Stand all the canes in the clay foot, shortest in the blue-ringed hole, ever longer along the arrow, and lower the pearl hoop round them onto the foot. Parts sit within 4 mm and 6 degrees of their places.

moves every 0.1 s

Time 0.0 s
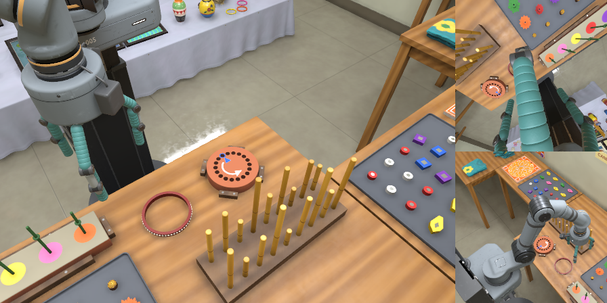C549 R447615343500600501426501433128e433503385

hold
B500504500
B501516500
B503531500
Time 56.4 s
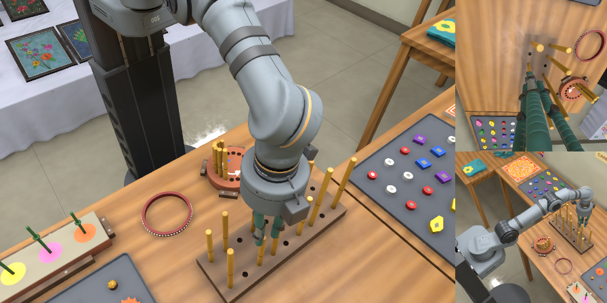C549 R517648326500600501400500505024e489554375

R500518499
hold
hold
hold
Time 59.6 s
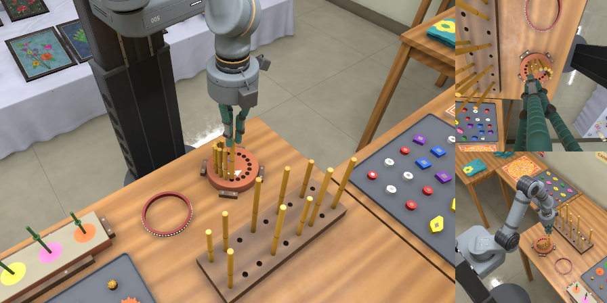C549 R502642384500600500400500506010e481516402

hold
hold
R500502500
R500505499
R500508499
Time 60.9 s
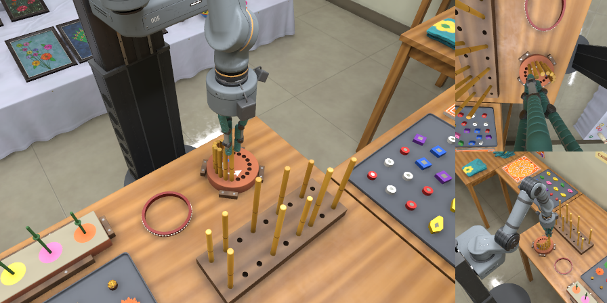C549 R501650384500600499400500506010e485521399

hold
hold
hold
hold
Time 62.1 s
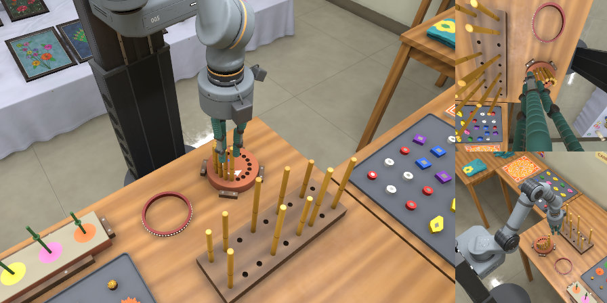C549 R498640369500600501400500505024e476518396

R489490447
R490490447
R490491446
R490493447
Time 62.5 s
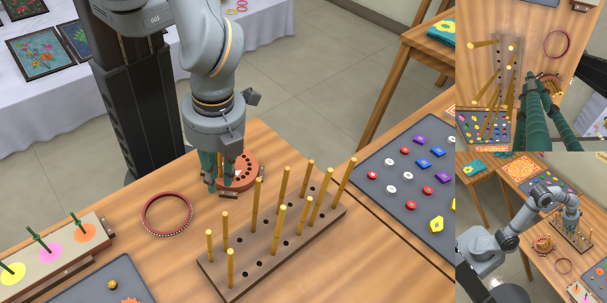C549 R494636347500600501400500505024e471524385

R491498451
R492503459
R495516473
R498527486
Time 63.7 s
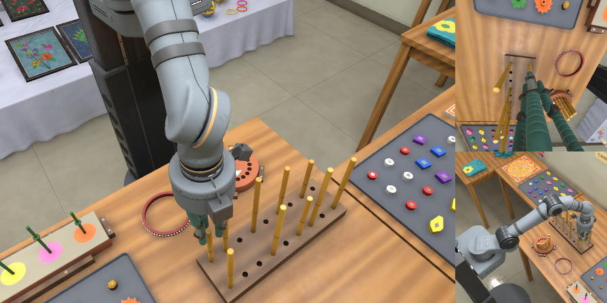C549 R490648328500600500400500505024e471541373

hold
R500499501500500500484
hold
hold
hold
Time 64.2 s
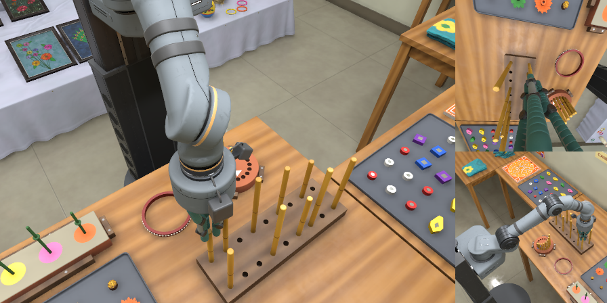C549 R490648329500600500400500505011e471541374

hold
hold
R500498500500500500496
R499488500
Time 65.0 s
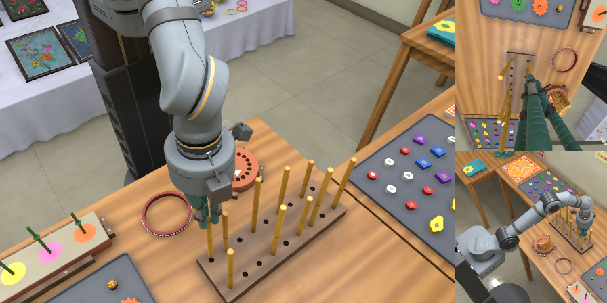C549 R490637330500600500400500505010e470533377

R505493536
R510499545
R515501548e506482523
R518503547
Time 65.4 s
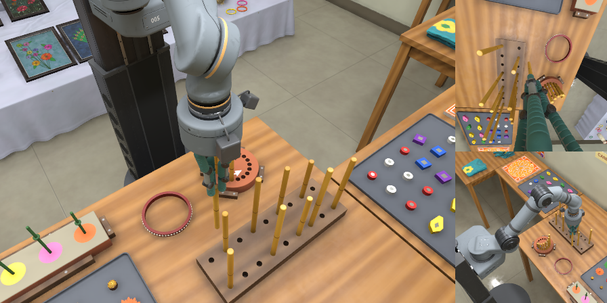C549 R494635348500600499400500505011e471522387

R517504547
R518504547
R518503547
R517503547
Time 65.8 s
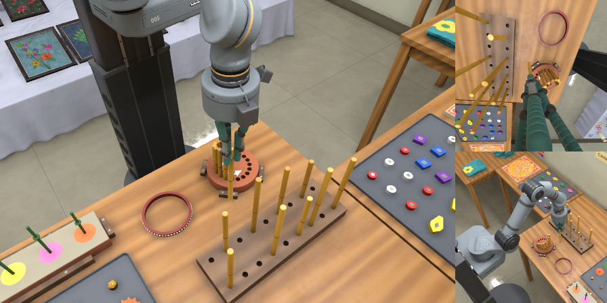C549 R502636368500600499400500506010e477517397

R515504545
R509507535
R503510523
R500508511
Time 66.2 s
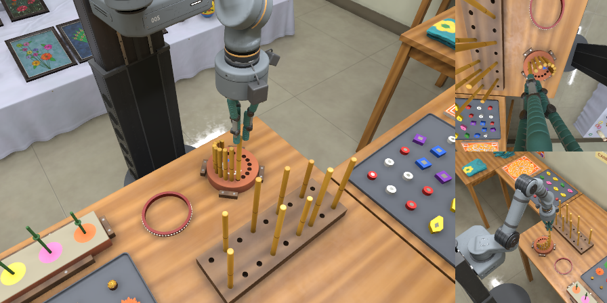C549 R506639383499600499400500506010e482515404

R499503503501500499500
hold
hold
R500501499
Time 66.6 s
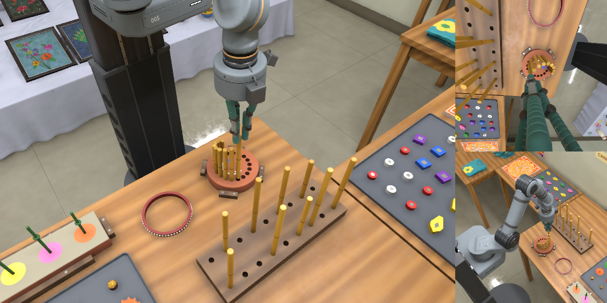C549 R506640384500600500400500506010e482515404

R500503499
R500507499
R499510500
R499513500
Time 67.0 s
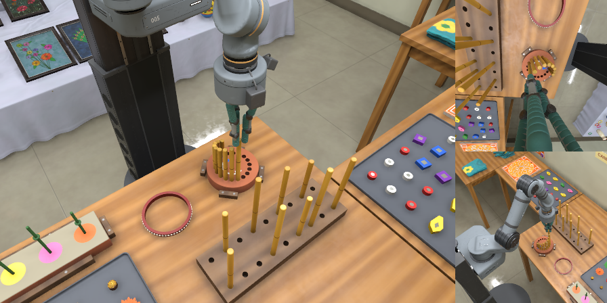C549 R505643384500600500400500506010e484517402

R498515501
R499511500
R499504500
hold
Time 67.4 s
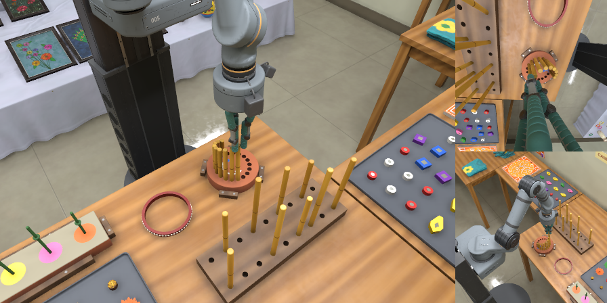C549 R505647384500600500400500506010e485520401

hold
hold
R500500500500500501513
hold
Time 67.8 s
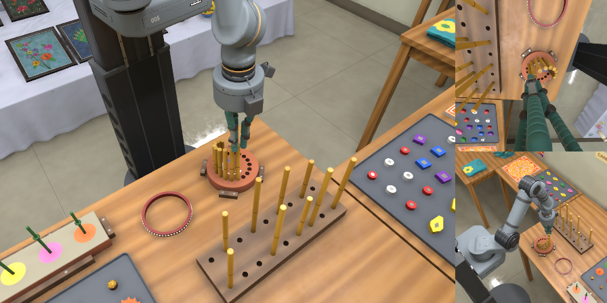C549 R505647384500600500400500506011e485520401

hold
hold
hold
hold
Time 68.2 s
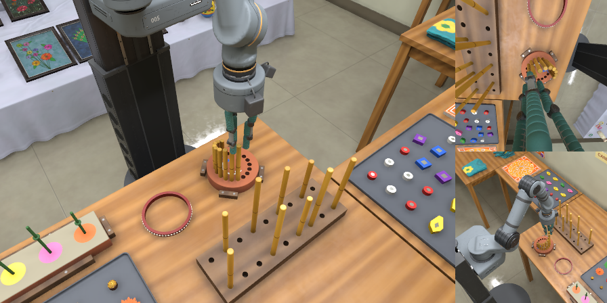C549 R505647384500600500400500506024e486520401

R501498500
R504489499
R511481496
R525484491
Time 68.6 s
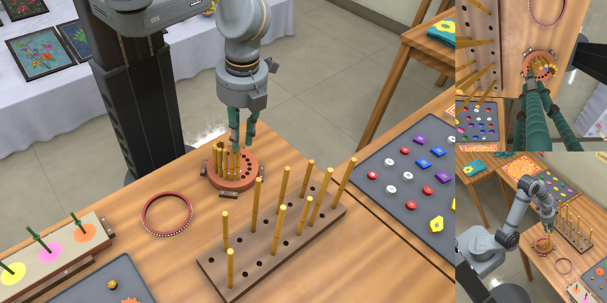C549 R507643383500600500400500506024e485517402

R538492487
R547497484
R550499483
R550498483
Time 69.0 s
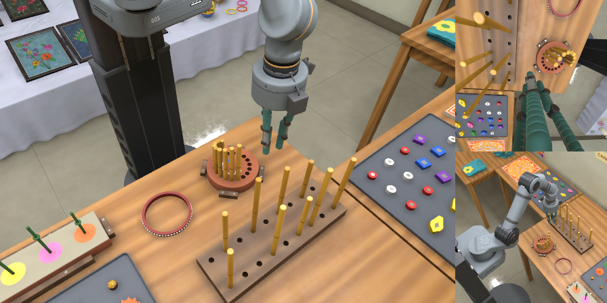C549 R526640377499600501400499506024e495523401

R548499484
R542502485
R534506488
R520513492
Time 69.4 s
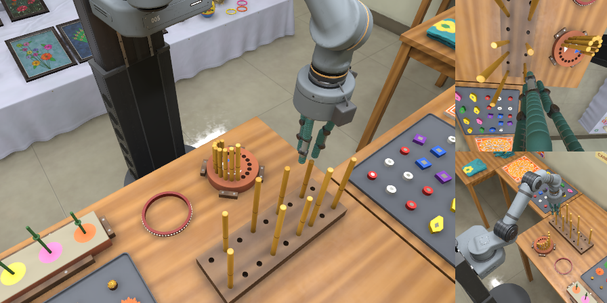C549 R544641371499600501400499506024e507532400

R509517497
R502512499
hold
hold
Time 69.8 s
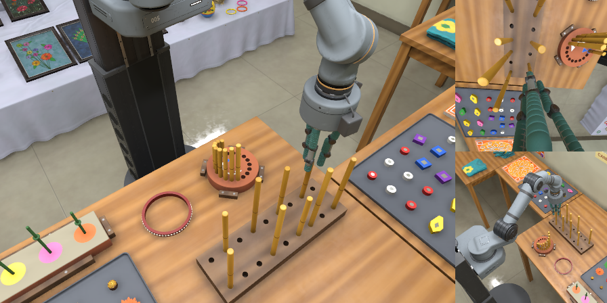C549 R546646370499600500400499506024e509536399

hold
R500499500
R500498499
hold
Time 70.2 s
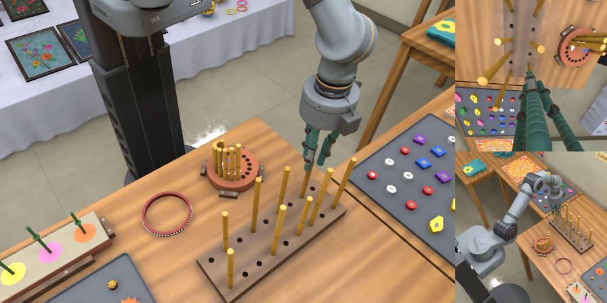C549 R546646370500600500400500506024e509536399

hold
hold
R501500500500500500484
hold
hold
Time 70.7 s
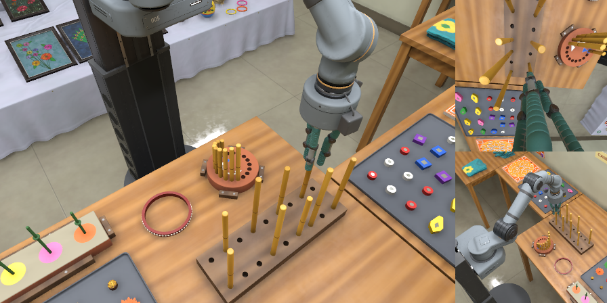C549 R546645370500600500400500506018e509536399

hold
hold
hold
R499500500500500500496
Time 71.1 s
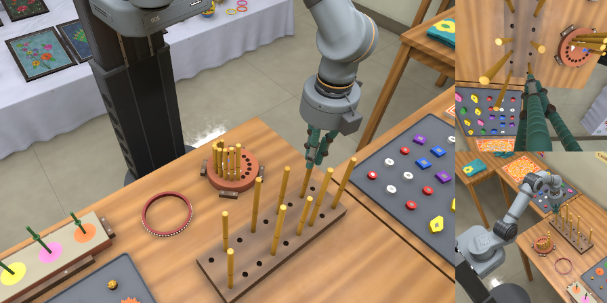C549 R546646370500600500400500506011e509536399

R499500500500500500504
R500493500
R500481500
R497474502
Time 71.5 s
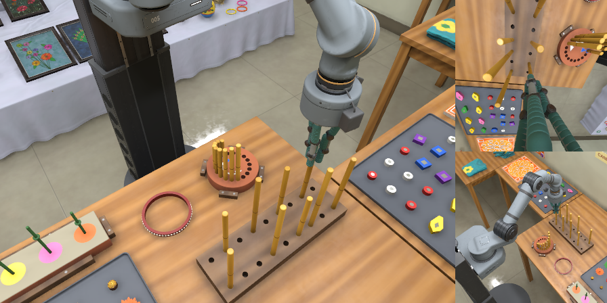C549 R546642370500600500400500506010e508533400

R493474504
R483481508
R470492513
R459500517
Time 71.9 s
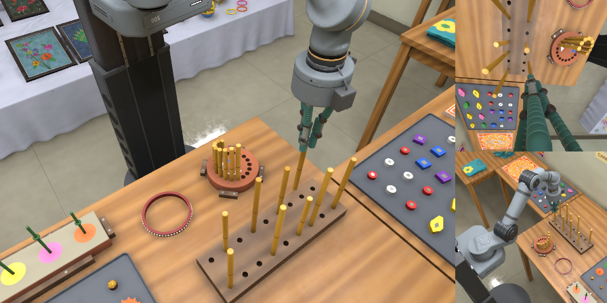C549 R539634373500600499400500505010e501524403

R454502520
R453503520e470484505
R453504520
R458505518
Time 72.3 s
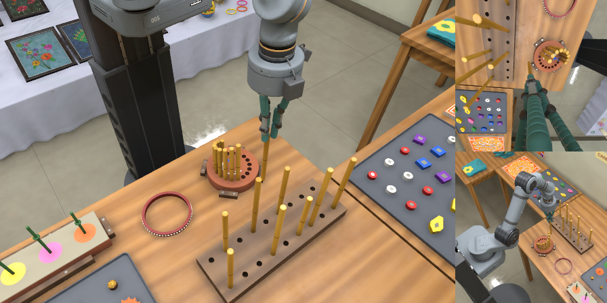C549 R519635382500600499400500506010e488516406

R467508515
R480508510
R492504504
R498501500
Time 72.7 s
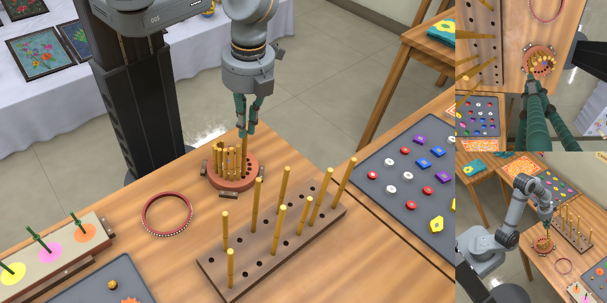C549 R509638386500600500400500506010e484514406

hold
hold
R501502499
R501504498
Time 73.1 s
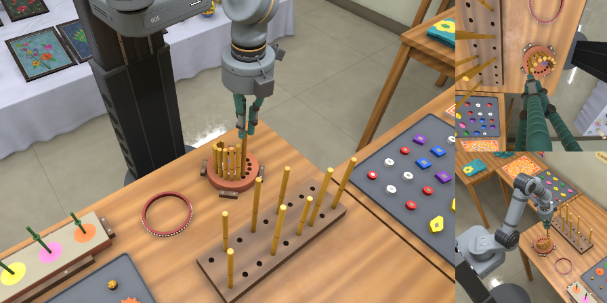C549 R509638386500600500400500506010e484515406

R501507498
R500510499
R499514501
R498515501
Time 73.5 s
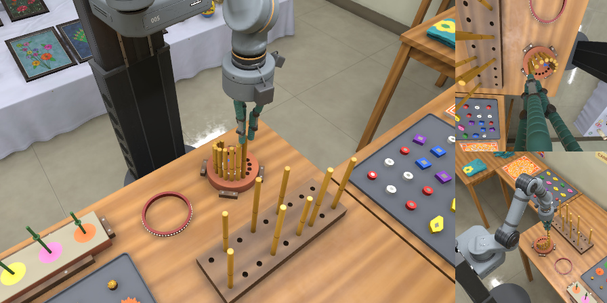C549 R509642386500600500400500506010e486517404

R498510501
hold
hold
hold
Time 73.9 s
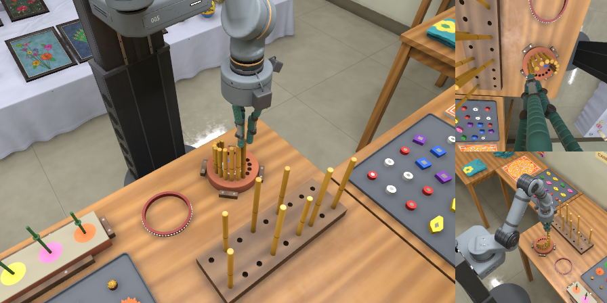C549 R508645386500600500400500506010e487519403

hold
hold
hold
R500501500500500500513
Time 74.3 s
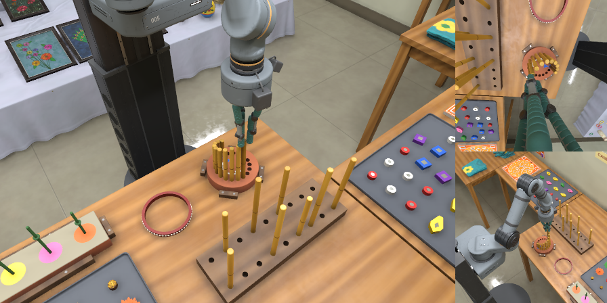C549 R508645386500600500400500506011e487519403

hold
hold
hold
R500497499
